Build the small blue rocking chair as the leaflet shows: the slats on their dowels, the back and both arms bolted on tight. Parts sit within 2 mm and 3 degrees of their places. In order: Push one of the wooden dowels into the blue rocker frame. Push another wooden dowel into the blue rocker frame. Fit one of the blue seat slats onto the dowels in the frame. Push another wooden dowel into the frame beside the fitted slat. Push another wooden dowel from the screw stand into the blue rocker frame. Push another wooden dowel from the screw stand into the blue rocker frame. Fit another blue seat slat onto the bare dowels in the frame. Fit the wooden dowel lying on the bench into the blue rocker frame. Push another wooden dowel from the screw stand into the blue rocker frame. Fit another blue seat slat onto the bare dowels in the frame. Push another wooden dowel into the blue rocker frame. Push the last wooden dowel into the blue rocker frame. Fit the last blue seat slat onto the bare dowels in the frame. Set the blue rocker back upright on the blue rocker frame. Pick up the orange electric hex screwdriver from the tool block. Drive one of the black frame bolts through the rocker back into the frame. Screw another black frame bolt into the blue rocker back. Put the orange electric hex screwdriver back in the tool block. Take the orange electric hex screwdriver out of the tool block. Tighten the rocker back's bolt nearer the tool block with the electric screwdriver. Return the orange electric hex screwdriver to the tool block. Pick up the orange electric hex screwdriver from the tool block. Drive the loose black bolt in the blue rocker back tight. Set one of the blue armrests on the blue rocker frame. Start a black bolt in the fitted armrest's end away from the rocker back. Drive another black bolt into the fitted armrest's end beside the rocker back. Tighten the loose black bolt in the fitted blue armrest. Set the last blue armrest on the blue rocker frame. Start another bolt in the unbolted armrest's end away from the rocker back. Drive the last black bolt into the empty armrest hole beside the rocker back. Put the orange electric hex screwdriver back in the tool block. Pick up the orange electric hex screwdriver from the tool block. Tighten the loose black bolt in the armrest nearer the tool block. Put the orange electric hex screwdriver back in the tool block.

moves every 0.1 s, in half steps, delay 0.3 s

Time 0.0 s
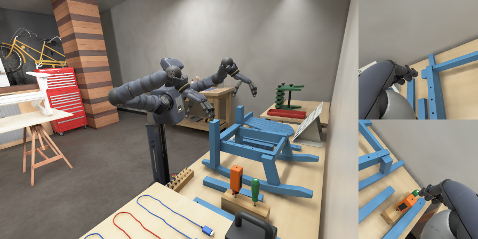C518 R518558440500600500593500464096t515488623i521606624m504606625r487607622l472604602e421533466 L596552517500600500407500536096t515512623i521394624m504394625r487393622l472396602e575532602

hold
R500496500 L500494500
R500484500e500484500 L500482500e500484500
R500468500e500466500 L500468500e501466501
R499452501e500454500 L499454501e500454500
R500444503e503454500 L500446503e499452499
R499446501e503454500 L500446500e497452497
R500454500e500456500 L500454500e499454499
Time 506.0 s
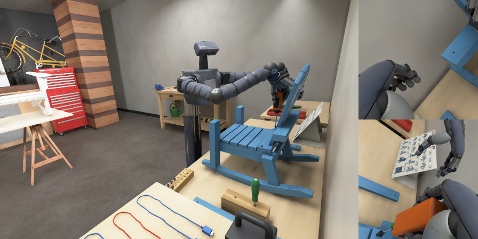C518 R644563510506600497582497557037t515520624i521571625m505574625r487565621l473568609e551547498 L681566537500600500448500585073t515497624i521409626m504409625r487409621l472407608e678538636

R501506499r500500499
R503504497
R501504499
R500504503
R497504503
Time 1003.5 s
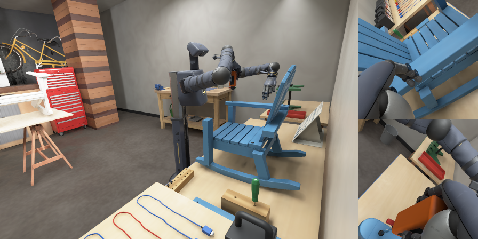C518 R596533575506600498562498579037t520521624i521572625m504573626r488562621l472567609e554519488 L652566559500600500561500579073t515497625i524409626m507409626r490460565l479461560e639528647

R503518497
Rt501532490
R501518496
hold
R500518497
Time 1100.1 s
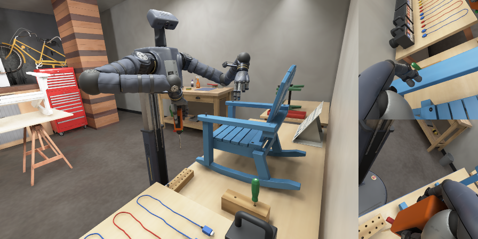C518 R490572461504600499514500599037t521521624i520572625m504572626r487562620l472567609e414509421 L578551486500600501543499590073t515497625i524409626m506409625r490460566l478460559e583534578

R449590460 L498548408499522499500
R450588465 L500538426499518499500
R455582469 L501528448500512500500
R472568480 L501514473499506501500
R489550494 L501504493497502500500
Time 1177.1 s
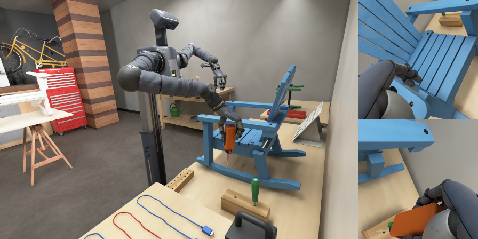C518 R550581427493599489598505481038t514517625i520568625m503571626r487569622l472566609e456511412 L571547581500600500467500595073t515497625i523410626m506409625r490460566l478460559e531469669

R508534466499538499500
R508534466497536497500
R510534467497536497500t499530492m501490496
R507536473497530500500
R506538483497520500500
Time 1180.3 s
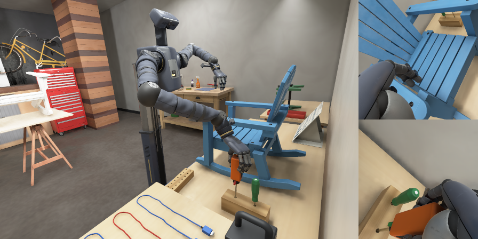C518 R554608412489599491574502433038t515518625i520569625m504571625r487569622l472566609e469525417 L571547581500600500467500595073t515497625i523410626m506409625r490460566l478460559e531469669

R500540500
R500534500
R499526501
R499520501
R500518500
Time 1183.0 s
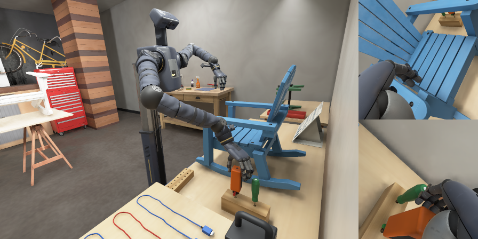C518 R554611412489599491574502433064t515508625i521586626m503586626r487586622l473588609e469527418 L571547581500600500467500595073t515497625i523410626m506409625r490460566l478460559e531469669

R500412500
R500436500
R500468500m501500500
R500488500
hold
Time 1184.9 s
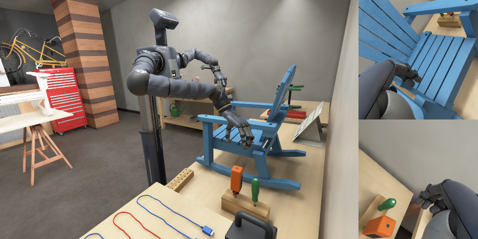C518 R552578413490599491578502437064t515508625i521586626m504586626r487586622l473588609e460512412 L571553573500600500469500595073t515497625i523410626m506409625r490460566l478460559e538490670

R480484506501484499500 L497528460e514596466
R470480510503476500500 L493544448500498500500e515594453
R460470517506468500500 L487566436500496500500e508614435
R453462521506464500500 L473584439500492500500e487612436
R452460523504462499500 L460592452499490499500e465592453
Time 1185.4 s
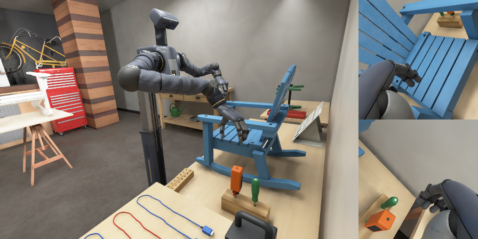C518 R546573416492599491587502450064t515508625i521586626m504586626r487586622l473588609e452507411 L571561564500600500467500594073t515497625i523410626m506409625r490460566l478460559e541526662

R452460523504462499500 L449594472500486497500e446566477
R451462521506462500500 L442596487500482497500e431550493
R452462520506462500500 L438596497500480500500e418542500
R453464521504462499500 L439596502500480500500
R453464521504462499500 L441596503500482500500
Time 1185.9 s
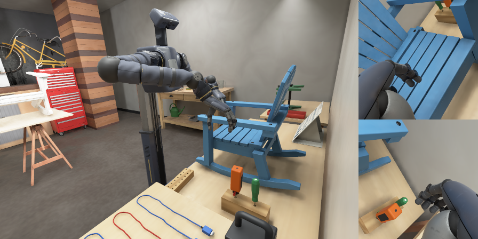C518 R534563421495600492598503483064t515508625i521586626m504586626r487586622l473588609e435498414 L560585553500600500457500590073t515497625i523410626m506409625r490460566l478460559e531549652

R453462521504462501500 L441594503500482497500
R453462521504462501500 L455590500501484499500
R452464520506462500500 L476584493500490500500
R452464520506462500500 L497572489500494500500
R456462521506462500500 L510558490
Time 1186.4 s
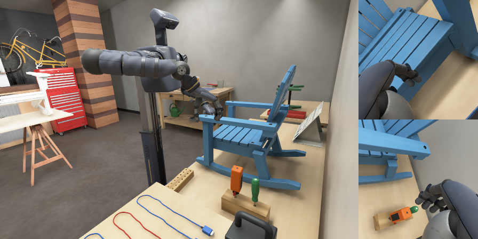C518 R522553427498600495598503517064t515508625i521586626m504586626r487586622l473588609e421491419 L545611553500600500442500581073t515497625i523410626m506409625r490460566l478460559e508557650

R456464521506462500500 L517534486
R455464520504462501500 L520512483
R459468518503468500500 L520500480
R469476514503474500500 L518498482
R482488507503484500500 L520498480
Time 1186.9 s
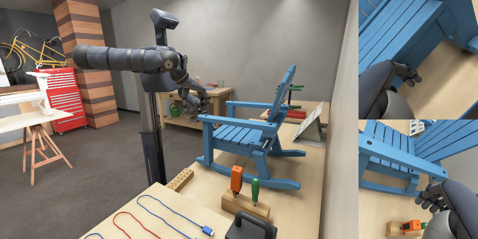C518 R510544433500600498587501550064t515508625i521586626m504586626r487586622l473588609e412487425 L547623549500600500440500580073t515497625i523410626m506409625r490460566l478460559e506562644

L525498475
R504504496 L531500472m500492499
R507504493 L535500467m500488499
L538500465m500483498
L541500462m500479498
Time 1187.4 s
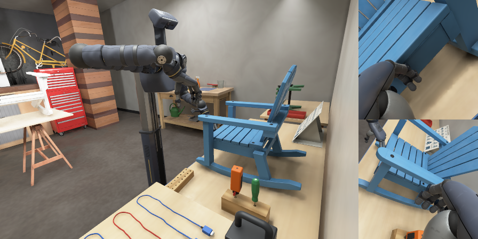C518 R504540436501600499580499560064t515508625i521586626m504586626r487586622l473588609e409486427 L549623546501600499440501580067t515497625i523410626m506421626r490460566l478460559e508564640

L544502462m499477497
L541498465m499478497
L534502474506500506500m498479496
L523506486m497484496
R506502497
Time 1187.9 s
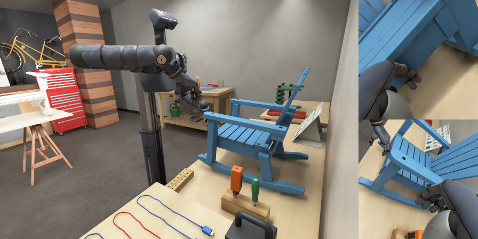C518 R504540435501600500580500560064t515508625i521586626m504586626r487586622l473588609e409486427 L554622540503600497440504580072t515497625i523410626m508410625r490460566l478460559e511567635

Lm497492498
Lm497494499
Lm497496500
Lm498498500
Lm498499500
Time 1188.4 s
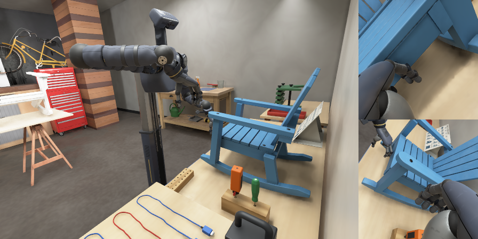C518 R505540435501600500580500560064t515508625i521586626m504586626r487586622l473588609e409486427 L556623539500600500441500581077t515497625i523410626m507402623r490460566l478460559e513568633

L499486507m498499500
L482472521m498499500
L483452534500506500500
L501430538500518500500m500501501
L531414537500528500500m500499500
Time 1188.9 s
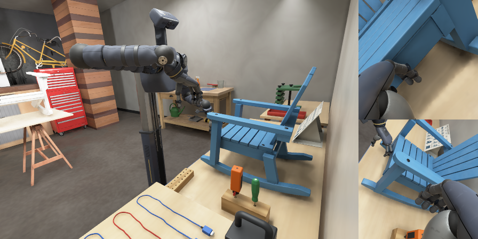C518 R505540435500600500580500560064t515508625i521586626m504586626r487586622l473588609e409486427 L554621541500600500440500580076t515497625i523410626m505404625r490460566l478460559e512567636

L551408534501534501500m501502501
L558404530501534501500m501504500
L554400528500532500500m501503500
L545396525500526500500
L537392523500522500500
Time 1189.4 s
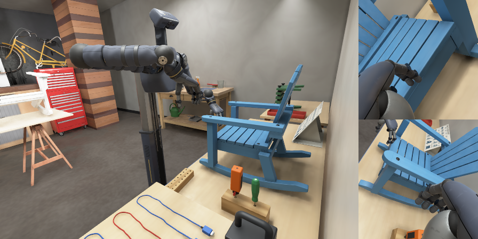C518 R505540435500600500580500560064t515508625i521586626m504586626r487586622l473588609e409486427 L562599550500600500461500592074t515497625i523410626m505407626r490460566l478460559e530552649

L528390517500516500500
L521388510500510500500
L516388507
L510388507
L508386506
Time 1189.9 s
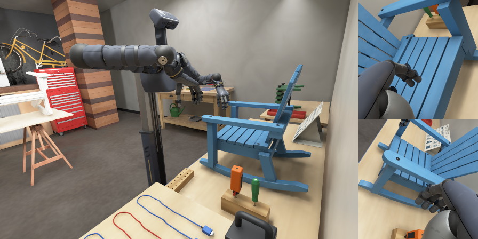C518 R505540435500600500580500560064t515508625i521586626m504586626r487586622l473588609e409486427 L571571555502600500479500598073t515497625i523410626m506409625r490460566l478460559e545535654

L507386504
L507388504
L510392504
L508408503
L506428503
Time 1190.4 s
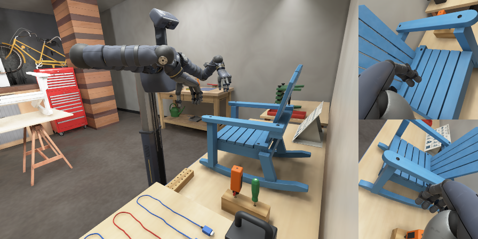C518 R505540435500600500580500560064t515508625i521586626m504586626r487586622l473588609e409486427 L573540556502600500479500598073t515497625i523410626m506409625r490460566l478460559e556526651

L501458501
L501484501
hold
hold
L500500500
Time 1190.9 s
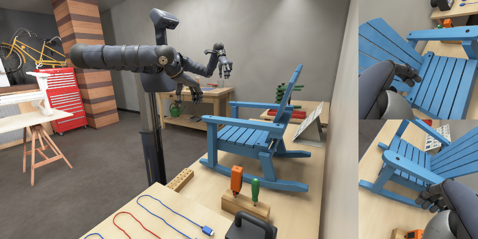C518 R505540435500600500580500560064t515508625i521586626m504586626r487586622l473588609e409486427 L575525557501600500479500598073t515497625i523410626m506409625r490460566l478460559e563521646

hold
hold
L501500499
L501500499
hold
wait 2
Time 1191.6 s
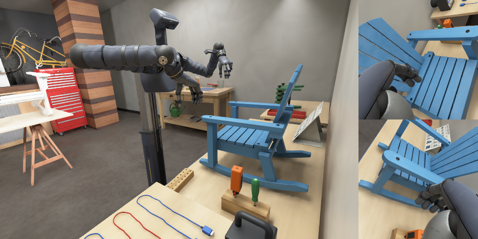C518 R505540435500600500580500560064t515508625i521586626m504586626r487586622l473588609e409486427 L575525557501600500479500598073t515497625i523410626m506409625r490460566l478460559e563521646

hold
hold
hold
hold
hold
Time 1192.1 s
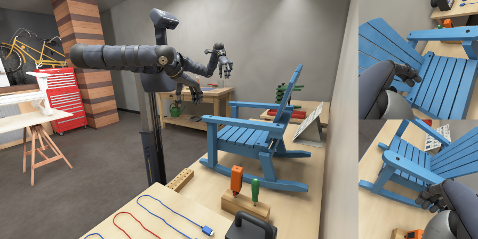C518 R505540435500600500580500560064t515508625i521586626m504586626r487586622l473588609e409486427 L575525557501600500479500598073t515497625i523410626m506409625r490460566l478460559e563521646

hold
hold
hold
hold
hold
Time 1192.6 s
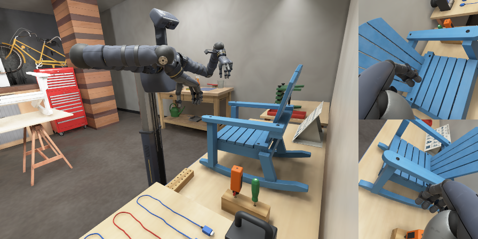C518 R505540435500600500580500560064t515508625i521586626m504586626r487586622l473588609e409486427 L575525557501600500479500598073t515497625i523410626m506409625r490460566l478460559e563521646

done
